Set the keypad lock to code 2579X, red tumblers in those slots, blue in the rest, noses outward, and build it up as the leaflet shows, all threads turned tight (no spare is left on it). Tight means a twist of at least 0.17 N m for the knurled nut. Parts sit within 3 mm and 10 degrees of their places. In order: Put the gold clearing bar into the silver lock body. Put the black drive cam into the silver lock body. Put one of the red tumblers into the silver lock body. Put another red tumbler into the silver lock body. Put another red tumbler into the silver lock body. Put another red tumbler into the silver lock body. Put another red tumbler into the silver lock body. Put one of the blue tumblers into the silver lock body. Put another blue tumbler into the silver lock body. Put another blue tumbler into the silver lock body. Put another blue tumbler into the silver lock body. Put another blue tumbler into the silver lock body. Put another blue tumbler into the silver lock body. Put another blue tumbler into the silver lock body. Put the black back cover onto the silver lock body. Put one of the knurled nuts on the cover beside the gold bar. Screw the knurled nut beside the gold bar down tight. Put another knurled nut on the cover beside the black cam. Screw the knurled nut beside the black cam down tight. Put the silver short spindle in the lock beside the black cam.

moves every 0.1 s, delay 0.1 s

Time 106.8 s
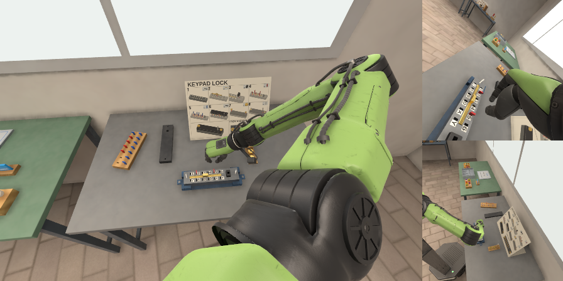C552 R504658345490598515401490496004t516533624i516560626m507543571r490540566e581560331 E454552

R503480499m500500502e503481497
R502488499m500500502e503489497
Rm500501502
hold
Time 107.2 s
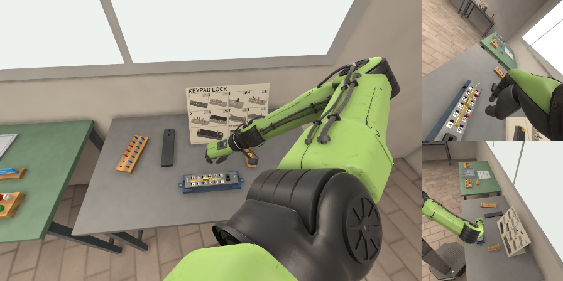C552 R505659345489598515401490496004t516533624i516560626m506543573r490540566e582560331 E454552

hold
hold
R500500501500501500500i500501500
R501500505501504500500
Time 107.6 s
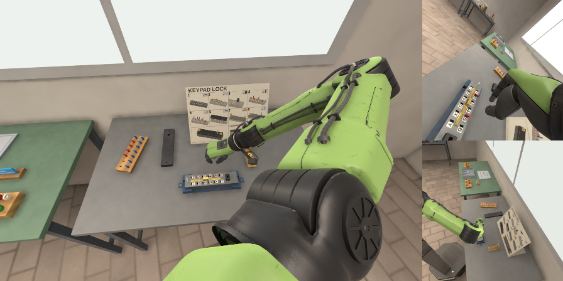C552 R505659345489598515401490496004t516533624i516560626m506544574r490540566e582560330 E454552

R503501511501508500500
R505501518502512500500
R507501524503516500500
R508501525503518500500
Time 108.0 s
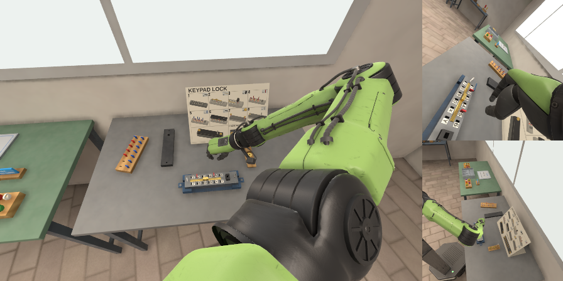C552 R506659351492598518401490509004t516533624i516560626m506544574r490540566e583562329 E454552

R509501524503519501500
R510502522502519501500
R511502522502518501500
R511502521502518502500
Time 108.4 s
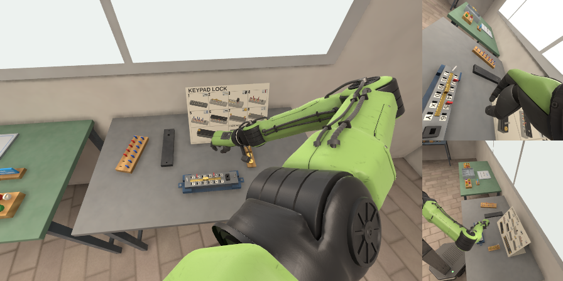C552 R510660361496597523407488535004t516533624i516560626m506544574r490540566e587567325 E454552

R511501520502519502500
R512502518501519502500
R513502517501518502500
R514502516501518502500
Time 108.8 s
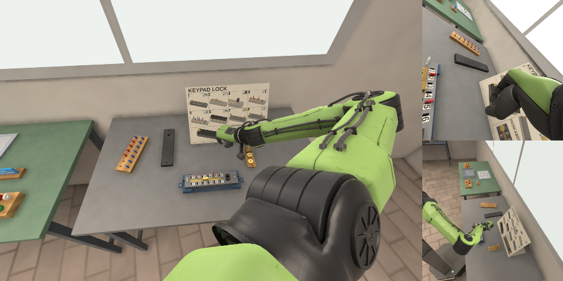C552 R516661369500597525420485559004t516533624i516560626m506544574r490540566e589572321 E454552

R514502515501518502500
R514503513501518502500
R514504512501518503500
R514504511501519503500
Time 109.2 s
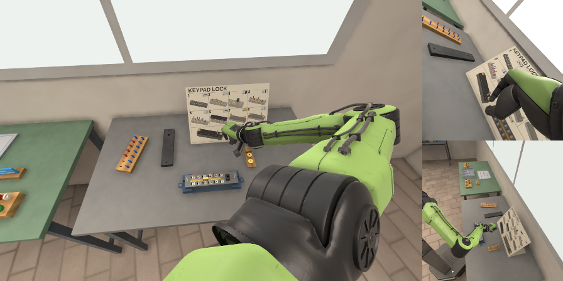C552 R521662375503597526437482575004t516533624i516560626m506544574r490540566e591578318 E454552

R514504509501519503500
R514505507500518503500
R514506507500518503500
R514506506500518503500
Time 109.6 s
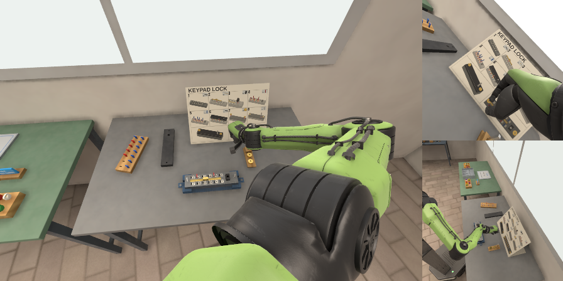C552 R528664379506597524463479591004t516533624i516560626m506544574r490540566e591585313 E454552

R513506504500518503500
R513507502499518503500
R512508501499518504500
R512508500499518504500
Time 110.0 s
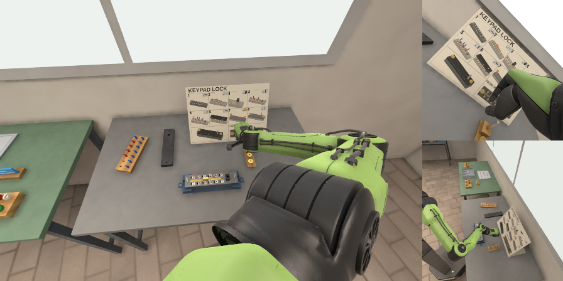C552 R534667381507597522489479597004t516533624i516560626m506544574r490540566e590593309 E454552

R511508498499518503500
R511508496499518503500
R510509495499518503500
R509510494498518503500
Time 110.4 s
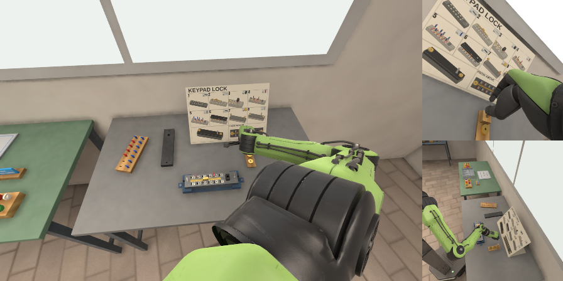C552 R539671379507598518516481597004t516533624i516560626m506544574r490540566e588600306 E454552

R508511492498518503500
R507511491498518503500
R506511489498518503500
R504511488498518503500
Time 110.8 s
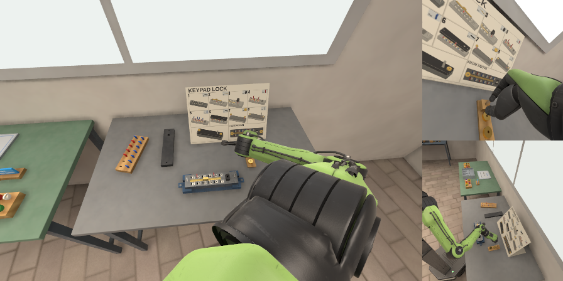C552 R542675376507599514539484591004t516533624i516560626m506544574r490540566e584607302 E454552

R503511486497518502500
R501511485497518502500
R499511484497518502500
R499509486497515502500
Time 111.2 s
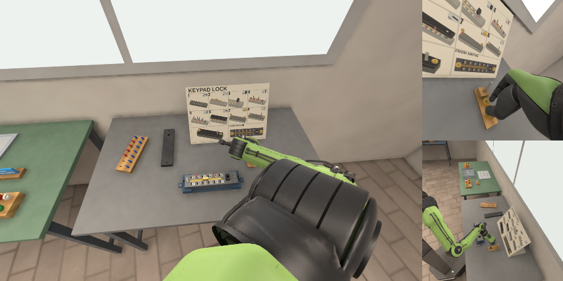C552 R543681370506600508565490576004t516533624i516560626m506544574r490540566e579615299 E454552

R499507489498510501500
R499504494499505500500
hold
R500500500500500500500
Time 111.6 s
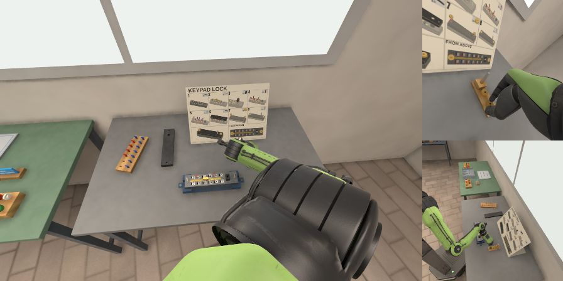C552 R543683366505600505574493567004t516533624i516560626m506544574r490540566e575619297 E454552

R500500500
B500500501
B500500508
B500500522
R499499500 B500500539
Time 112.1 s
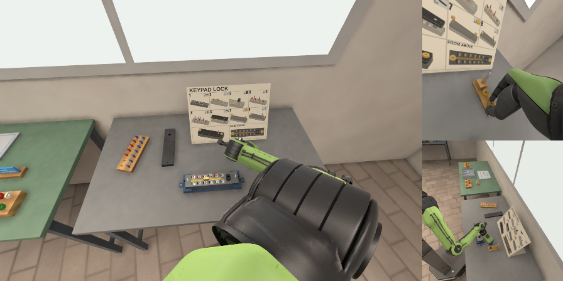C552 R543683366505600505574493567004t516533624i516560626m506544574r490540566e575619297 E454552

R498499500 B500500554
B500500564
R498500500 B500500570
R499500500 B500500572
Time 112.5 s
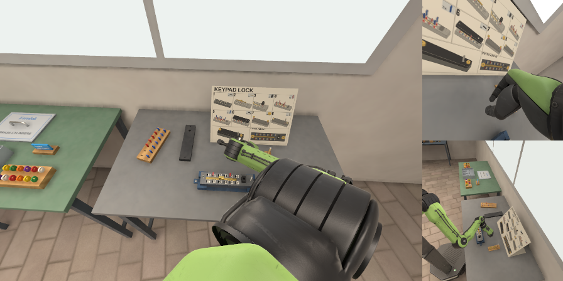C552 R542683366505600505574493567004t516533624i516560626m506544574r490540566e577619296 E454552

B500500571
B500500565
B500500555
B500500542
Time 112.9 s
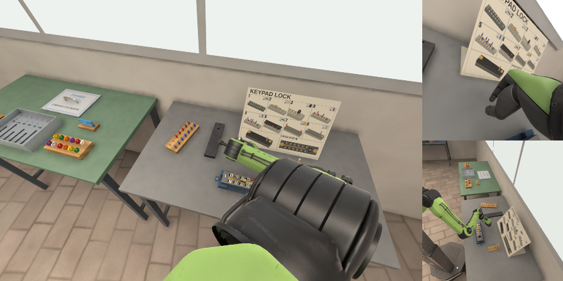C552 R542683366505600505574493567004t516533624i516560626m506544574r490540566e576619296 E454552

B500500528
R501500499 B501500512
R502500499 B507500504
B518500505
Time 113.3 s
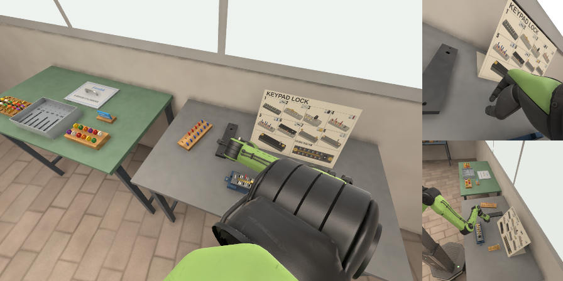C552 R542683366505600505574493567004t516533624i516560626m506544574r490540566e575619298 E454552

B531500511
B543501516
B553501520
R497501502 B560501522
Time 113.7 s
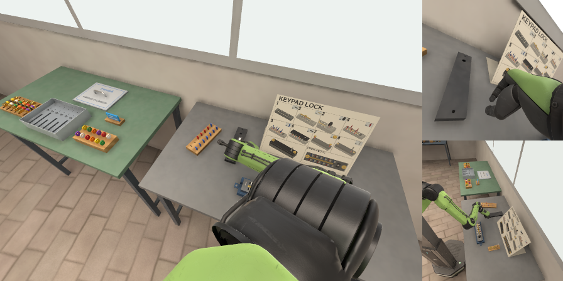C552 R542683366505600505574493567004t516533624i516560626m506544574r490540566e577619295 E454552

B564501523
B565502525
B564502524
B559501521
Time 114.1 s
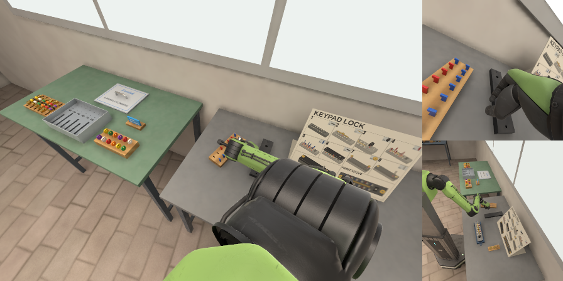C552 R542683366505600505574493567004t516533624i516560626m506544574r490540566e578619294 E454552

R500499499 B552501517
B541501515
B530500511
B517500505
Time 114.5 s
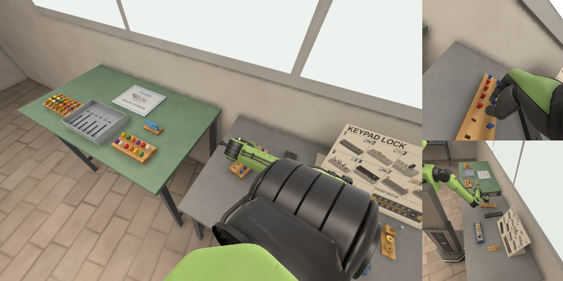C552 R543683365505600504574493567004t516533624i516560626m506544574r490540566e577619295 E454552

hold
hold
hold
hold
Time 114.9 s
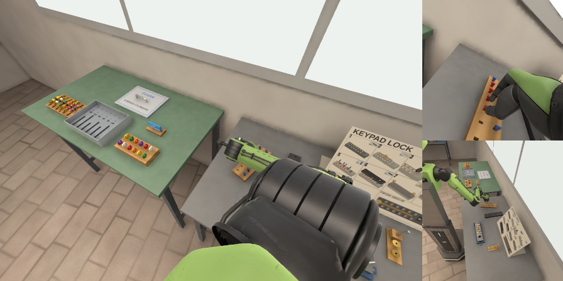C552 R543683366505600505574493567004t516533624i516560626m506544574r490540566e575619297 E454552

hold
R501502501
R504503501500501500500
hold
